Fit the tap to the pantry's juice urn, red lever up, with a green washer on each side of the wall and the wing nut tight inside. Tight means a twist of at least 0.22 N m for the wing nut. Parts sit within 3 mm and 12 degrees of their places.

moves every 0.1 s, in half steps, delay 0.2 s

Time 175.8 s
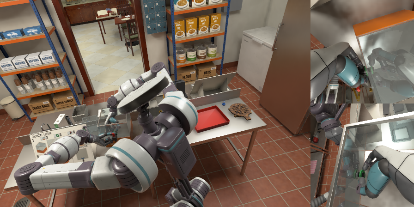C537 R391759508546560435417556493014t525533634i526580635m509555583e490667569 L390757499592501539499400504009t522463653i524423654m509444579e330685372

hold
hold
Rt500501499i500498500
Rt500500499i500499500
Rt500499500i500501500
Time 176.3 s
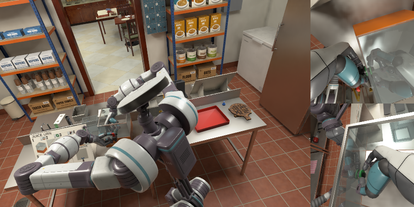C537 R391759507546560435417556493014t524533634i526580635m509555583e489666569 L390757499592501539499400504009t522463653i524423654m509444579e330685372

hold
Rt500498500i500502499
Rt500497500i499504500m500500503
Rt500495500i499507500m500499506
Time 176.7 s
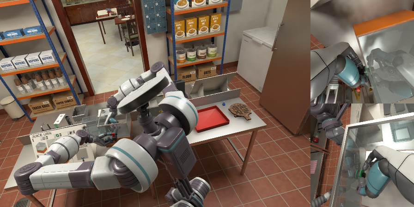C537 R391759507546560435417556493015t524532634i526581636m509555583e489666569 L390757499592501539499400504009t522463653i524423654m509444579e330685372

Rt500497500m500500507
Rm500500506
Rm500500504
hold
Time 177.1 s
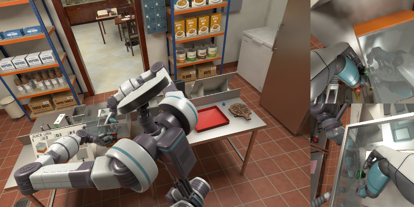C537 R391759507546560435417556493022t524528633i525587635m509554588e489666569 L390757499592501539499400504009t522463653i524423654m509444579e330685372

hold
Rm500500501
R501500498
hold
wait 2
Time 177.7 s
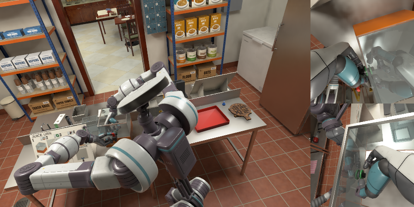C537 R391759507546560435417556493023t524528633i525588635m509554593e489666569 L390757499592501539499400504009t522463653i524423654m509444579e330685372

R499494512
R498488524
R498476531
R499466527
R498448524e510478501
